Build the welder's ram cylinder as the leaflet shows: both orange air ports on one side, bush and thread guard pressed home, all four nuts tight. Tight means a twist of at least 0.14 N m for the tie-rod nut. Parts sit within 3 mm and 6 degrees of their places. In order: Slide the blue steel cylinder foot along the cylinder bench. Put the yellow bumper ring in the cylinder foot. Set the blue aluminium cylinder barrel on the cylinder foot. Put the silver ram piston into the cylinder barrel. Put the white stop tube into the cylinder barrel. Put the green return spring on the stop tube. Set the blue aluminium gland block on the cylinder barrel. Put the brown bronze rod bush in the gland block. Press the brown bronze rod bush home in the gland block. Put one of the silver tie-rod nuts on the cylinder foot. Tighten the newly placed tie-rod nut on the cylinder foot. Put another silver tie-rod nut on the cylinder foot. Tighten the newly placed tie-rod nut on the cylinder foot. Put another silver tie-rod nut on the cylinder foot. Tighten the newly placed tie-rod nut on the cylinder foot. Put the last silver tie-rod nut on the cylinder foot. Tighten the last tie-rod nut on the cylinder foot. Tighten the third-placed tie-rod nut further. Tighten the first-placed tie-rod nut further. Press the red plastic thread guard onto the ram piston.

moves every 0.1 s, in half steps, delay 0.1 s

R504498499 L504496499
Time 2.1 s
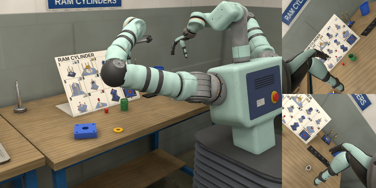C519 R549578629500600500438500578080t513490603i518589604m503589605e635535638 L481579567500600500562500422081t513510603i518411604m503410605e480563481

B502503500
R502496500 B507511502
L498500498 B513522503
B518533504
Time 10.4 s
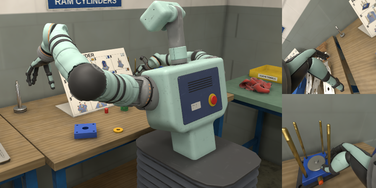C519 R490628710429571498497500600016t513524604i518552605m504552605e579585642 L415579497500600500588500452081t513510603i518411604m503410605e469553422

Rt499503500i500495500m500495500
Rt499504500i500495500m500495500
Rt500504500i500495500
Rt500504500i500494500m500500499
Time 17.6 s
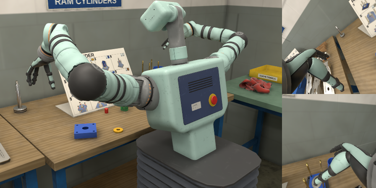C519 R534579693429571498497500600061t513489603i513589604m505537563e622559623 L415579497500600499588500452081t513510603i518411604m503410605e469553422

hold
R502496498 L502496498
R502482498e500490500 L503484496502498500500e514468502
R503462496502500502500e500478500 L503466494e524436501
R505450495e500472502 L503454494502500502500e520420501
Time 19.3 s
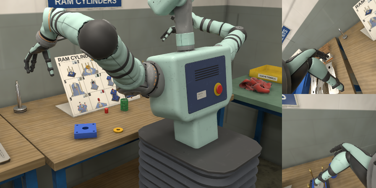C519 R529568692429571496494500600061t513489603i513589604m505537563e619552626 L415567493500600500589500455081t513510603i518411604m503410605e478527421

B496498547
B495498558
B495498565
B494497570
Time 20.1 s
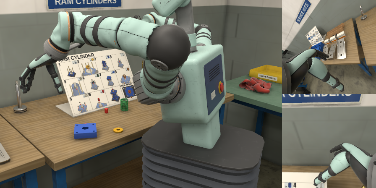C519 R466568669436571469457500590061t513489603i513589604m505537563e574552642 L436567442500600500600500492081t513510603i518411604m503410605e521527398

B496498547
B497499535
B498499521
hold
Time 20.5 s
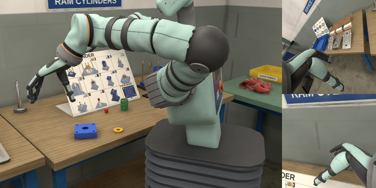C519 R450568658440571463447500585061t513489603i513589604m505537563e561552643 L445567429500600500600500503081t513510603i518411604m503410605e535527395

hold
hold
hold
hold
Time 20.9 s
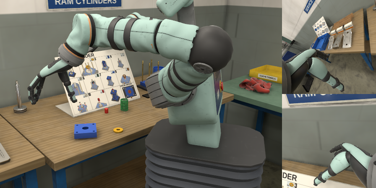C519 R449568658440571462447500585061t513489603i513589604m505537563e560552643 L445567429500600500600500503081t513510603i518411604m503410605e535527395

R509492477t500501500i500496501
R514486452t500506501i500489497
R519480427t500510499i500484490
R522478406t500512494i500486487
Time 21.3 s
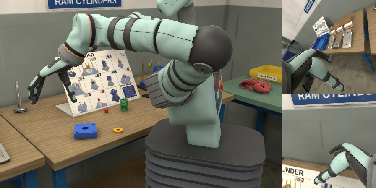C519 R452566649440571463448500585049t513495604i513577602m505537563e564549642 L445567429500600500600500503081t513510603i518411604m503410605e535527395

R524476392t500513488i500496494
R527476385t500510491
R529482381t500507500i500493498m500500499
R529490379t500498501i500498497m500500499
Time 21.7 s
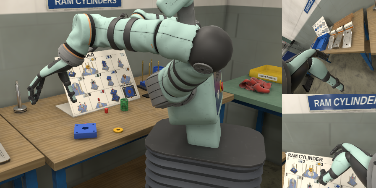C519 R457562624439571463448500585033t513508595i513571595m505537563e567546641 L445567429500600500600500503081t513510603i518411604m503410605e535527395

R529494381t500501499i500498500
R529496381t500509496i501495501m500500498
R529496379t501518494i502486498m500500497
R526496378498500498500t501516496i502485497
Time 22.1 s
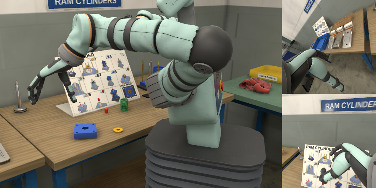C519 R464561598439570463448500585022t513516593i514563594m505537560e557548642 L445567429500600500600500503081t513510603i518411604m503410605e535527395

R526498378495512491500t500492499i499507498m500500502
R526502378491524481500t500492499i499507500
R525524384490532473500t499487500i498513500e347428423
R523552396492538469500i499506500e370418402
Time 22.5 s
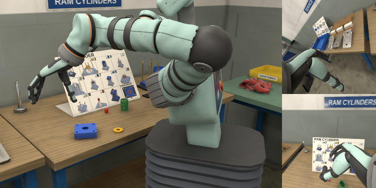C519 R469564573442576469463510592025t514513591i514566592m505537562e525540633 L445567429500600499600500503081t513510603i518411604m503410605e535527395

R520578419494540467500e393442405
R517596441496538466500e410474413
R512602452498536468500e416498416
R512604454498536468500e419524420
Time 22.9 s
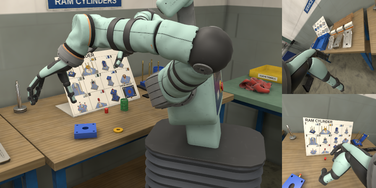C519 R472585558455587482496518598032t513509592i513570592m505537562e504532612 L445567429500600500600500503081t513510603i518411604m503410605e535527395

R510606452500536466500e421548422
R510606452501536464500e428572431
R510604452502534466500e439590435
R510602454504530465500e452594438
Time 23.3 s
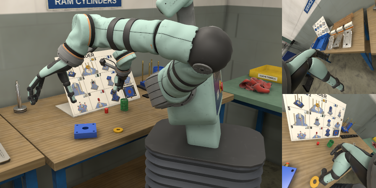C519 R475610547476597494528513595032t513509592i513570592m505537562e488547596 L445567429500600500600500503081t513510603i518411604m503410605e535527395

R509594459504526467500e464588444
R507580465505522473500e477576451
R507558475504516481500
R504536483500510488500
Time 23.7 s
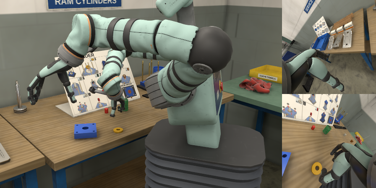C519 R476628539497600501546500589032t513509592i513570592m505537562e482563584 L445567429500600500600500503081t513510603i518411604m503410605e535527395

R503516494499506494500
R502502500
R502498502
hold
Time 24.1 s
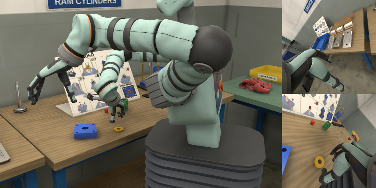C519 R477631538500600501548499588032t513509591i513570592m505537562e482566583 L445567429500600500600500503081t513510603i518411604m503410605e535527395

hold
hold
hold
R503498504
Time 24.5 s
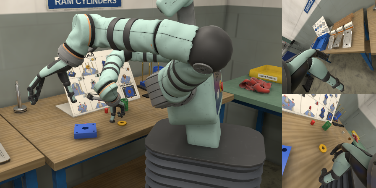C519 R477631538500600501548499588032t513509592i513570592m505537562e482566583 L445567429500600500600500503081t513510603i518411604m503410605e535527395

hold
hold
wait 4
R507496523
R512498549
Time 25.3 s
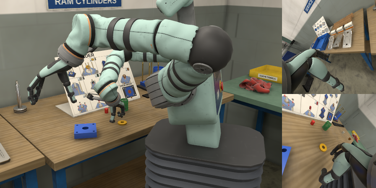C519 R477631539500600501548499588032t513509591i513570592m505537562e482565585 L445567429500600500600500503081t513510603i518411604m503410605e535527395

R517498568
R518498576
R514498565
R510498545500500498500
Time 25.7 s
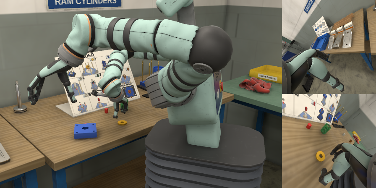C519 R480631554500600500548500588032t513509591i513570592m505537562e487563599 L445567429500600500600500503081t513510603i518411604m503410605e535527395

R507496523e509502523
R503496508
hold
hold
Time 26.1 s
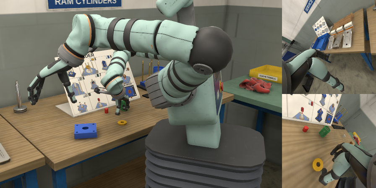C519 R480631558500600500548500588032t513509591i513570592m505537562e488563602 L445567429500600500600500503081t513510603i518411604m503410605e535527395

hold
hold
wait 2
R502516502
R502534502
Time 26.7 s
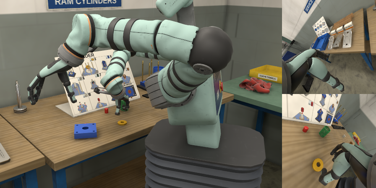C519 R480631558500600500548500588032t513509591i513570592m505537562e488564602 L445567429500600500600500503081t513510603i518411604m503410605e535527395

R504540501
R502542500
R502534500
R502524502
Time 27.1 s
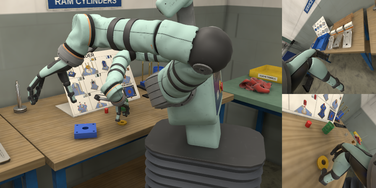C519 R481641558501600500548499588032t513509591i513570592m505537562e487571600 L445567429500600500600500503081t513510603i518411604m503410605e535527395

R502516502
R502510502
R502504502
hold
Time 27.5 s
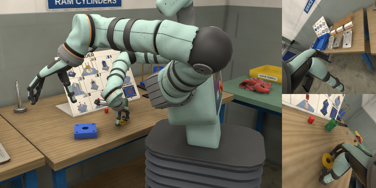C519 R481644558501600500548500588032t513509591i513570592m505537562e487572600 L445567429500600500600500503081t513510603i518411604m503410605e535527395

hold
Rt500502499i500497499
Rt500504499i500495499
R504502501i501495500
Rt501506500i501495501
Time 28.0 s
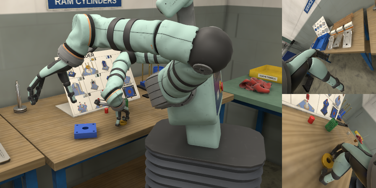C519 R480644558500600500548500588028t513511591i513567591m505537562e487573600 L445567429500600500600500503081t513510603i518411604m503410605e535527395

Ri501495500
R502500500500500502500
R502500500t500499500i500499500
R502496500t500502499i500497499m500500498
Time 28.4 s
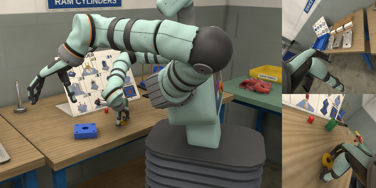C519 R481644558500600500548500588023t513514591i514564591m505537562e487573600 L445567429500600500600500503081t513510603i518411604m503410605e535527395

R502492502t500503499i500496499m500500497
R502484502i500495499
R502480502t500504499m500500497
R502480500m500500497
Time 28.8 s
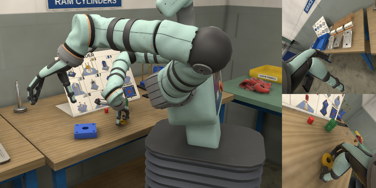C519 R481643558500600500548500588023t513514590i514563591m505537560e487571601 L445567429500600500600500503081t513510603i518411604m503410605e535527395

R502478500
R502478502i501495499m500500497
R502476502
R502470502
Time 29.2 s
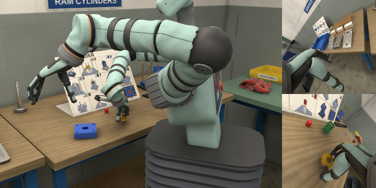C519 R481638558500600500548500588023t513515590i514564591m505537556e488567601 L445567429500600500600500503081t513510603i518411604m503410605e535527395

R502468502t500504500m500500498
R502468500
R502468500e503486504
R502480502m500501498
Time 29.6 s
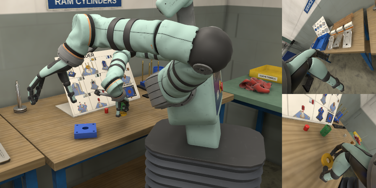C519 R481632558500600500548500588023t513515591i514564591m505537554e488563602 L445567429500600500600500503081t513510603i518411604m503410605e535527395

hold
R502498502
hold
R504496503
R509486519500502500500
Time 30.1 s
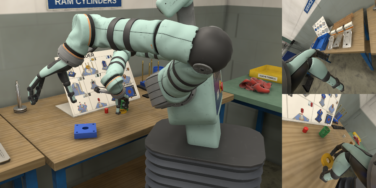C519 R481630558500600500548500588023t513515591i514563591m505538552e488563602 L445567429500600500600500503081t513510603i518411604m503410605e535527395

R511472539500506498500
R516460560500508498500
R522450578500510500500
R526442589502512498500
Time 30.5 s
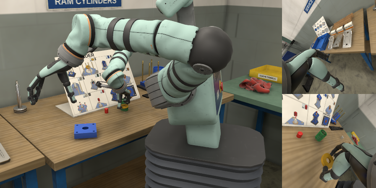C519 R483624568500600500552500585023t513515591i514563591m505538552e496555614 L445567429500600500600500503081t513510603i518411604m503410605e535527395

R527436595502514498500
R527434599502514498500
R527434599502514498500
R527434599502516498500e597450546
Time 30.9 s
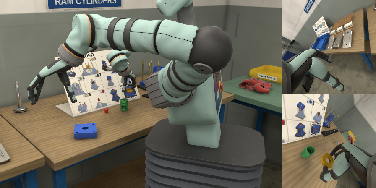C519 R488610590501600500560500580023t513515591i514563591m505538552e515542628 L445567429500600500600500503081t513510603i518411604m503410605e535527395

R529434601502514498500e599454535
R530438603501514496500e594460524
R528446605503514496500
R528456609504514497500
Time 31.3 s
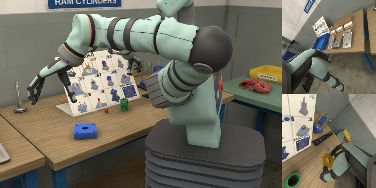C519 R494597612503600499569499572023t513515591i514563591m505538552e537533634 L445567429500600500600500503081t513510603i518411604m503410605e535527395

R531468613504514497500
R531480617504516497500
R531490617504514497500
R531496617504514497500
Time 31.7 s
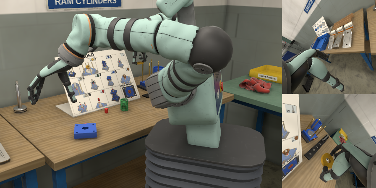C519 R501591637504600499577497564023t513515591i514563591m505538552e552533637 L445567429500600500600500503081t513510603i518411604m503410605e535527395

R532500619504514497500
R532504619506514497500
R531508617506514499500
R533512617504514499500
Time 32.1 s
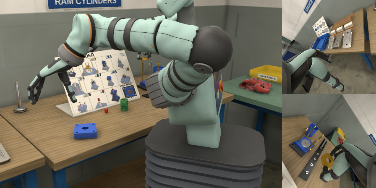C519 R507592663506600499583496555023t513515591i514563591m505538552e557536638 L445567429500600500600500503081t513510603i518411604m503410605e535527395

R533514615504512497500
R527514601506510497500
R523512586506510499500
R518506564504508499500
